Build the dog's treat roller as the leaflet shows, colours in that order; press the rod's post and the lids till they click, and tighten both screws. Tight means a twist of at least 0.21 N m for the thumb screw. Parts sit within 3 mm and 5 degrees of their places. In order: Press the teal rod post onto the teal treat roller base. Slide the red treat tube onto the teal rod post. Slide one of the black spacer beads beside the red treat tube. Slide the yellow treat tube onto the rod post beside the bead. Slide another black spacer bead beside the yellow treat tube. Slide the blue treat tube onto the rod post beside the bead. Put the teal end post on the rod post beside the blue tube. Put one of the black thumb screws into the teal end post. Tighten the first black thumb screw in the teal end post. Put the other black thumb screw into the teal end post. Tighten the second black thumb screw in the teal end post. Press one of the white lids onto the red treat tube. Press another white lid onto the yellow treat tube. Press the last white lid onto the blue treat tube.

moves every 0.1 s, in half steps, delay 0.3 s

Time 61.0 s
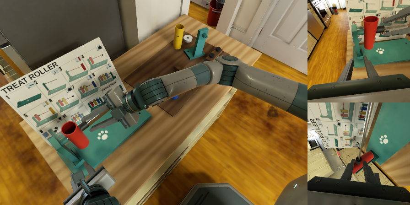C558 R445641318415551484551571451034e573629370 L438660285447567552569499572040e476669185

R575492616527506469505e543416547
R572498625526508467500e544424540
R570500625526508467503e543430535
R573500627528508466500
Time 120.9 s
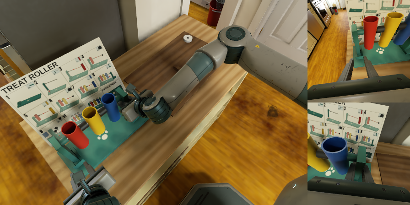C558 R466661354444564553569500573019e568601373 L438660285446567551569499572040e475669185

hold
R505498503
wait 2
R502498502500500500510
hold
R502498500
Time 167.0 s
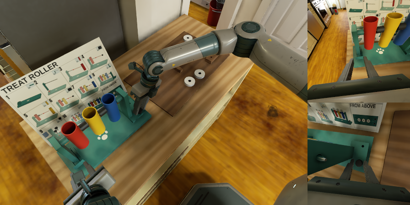C558 R484678353474595484555528578037e584604383 L438660285446567552569499572040e475669185

R502498500532380520500
R504498499532380520500
R504498499532380520500
R504498499532380520500
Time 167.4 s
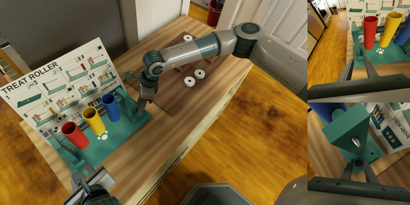C558 R484678353474595484483512598037e584605383 L438660285446567551569499572040e475669185

R502498500532380520500e493500497
R502498500532380518500
R502498500532380518500
R502498500532378520500
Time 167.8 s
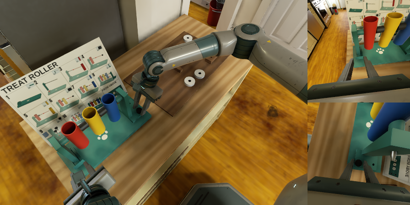C558 R484678353474595484421489560037e584606383 L438660285446567551569499572040e475669185

R504498501532378520500
R504498501532380520500
R504498499532380520500
R502498500532380520500
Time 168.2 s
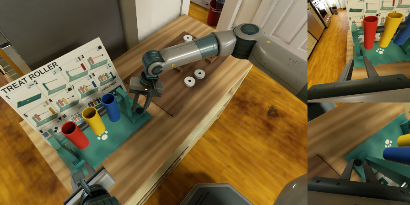C558 R484678353475595484407472478037e584606383 L438660285447567551569499572040e475670185

R502498500532380520500e493496497
R502498500532380520500
R502498500527402515500
R502498500516442509500
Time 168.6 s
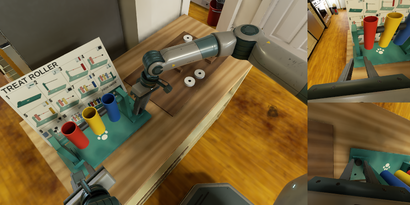C558 R484679353475595484452473416037e584606383 L438660285446567551569499572040e475670185

R502498500502498500487
R502498500486552492500
R504498499477588486500
R504498499470606483500
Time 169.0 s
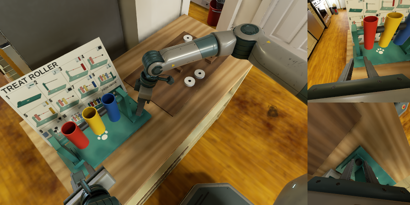C558 R484678353475596484492482402029e583606383 L438660285446567551569499572040e475670185

R504500497470610481500
R504500497468610482500
R503500495468610484500
R501500496468612484500
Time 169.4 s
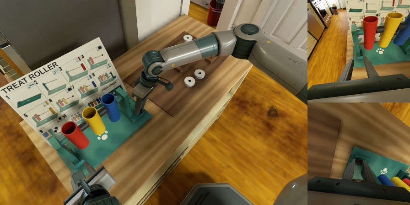C558 R484678354475596485444473422028e583606383 L438660285446567551569499572040e475670185

R499500496470612483500e498496498
R499500496468612484500
R499500496470612483500
R499500494468610484500
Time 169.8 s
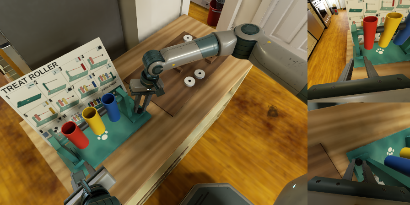C558 R484678353475596484404474489028e583605383 L438660285446567551569499572040e475670185

R498500498470610483500
R497500496471612485500
R498500498475592488500
R498500500484556493500
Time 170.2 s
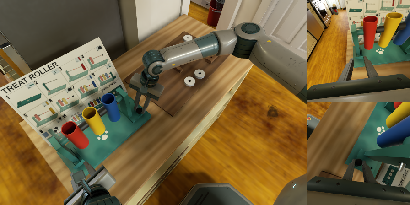C558 R484678353476596484414486548027e583605383 L438660285446567551569499572040e475670185

hold
hold
R500498500500500502490
R500498500500500502490
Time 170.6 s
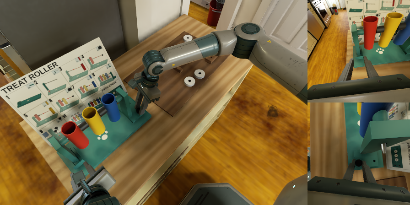C558 R484678353475595483446501584026e584605383 L438660285446567551569499572040e475670185

R500498500500500502490
hold
R500498500502506502500
R500498500502514502500
R500498502500524502500
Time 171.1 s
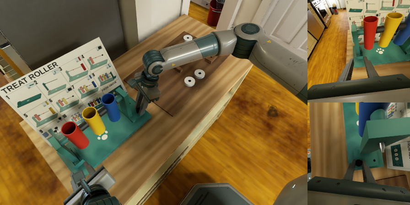C558 R484678353475595483447501585025e584605383 L438660285446567551569499572040e475670185

R500498502500528502500
R500498502500530502500
R500498502500532500500
R500498500500532500500
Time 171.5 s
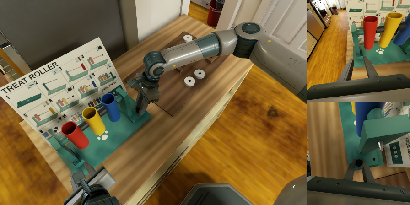C558 R484678353473595486455501589025e584605384 L438660285446567551569499572040e475670185

R498498500500532500500
R500498500500530502500
R500498502500530502500
R500498502500526502500e491492496
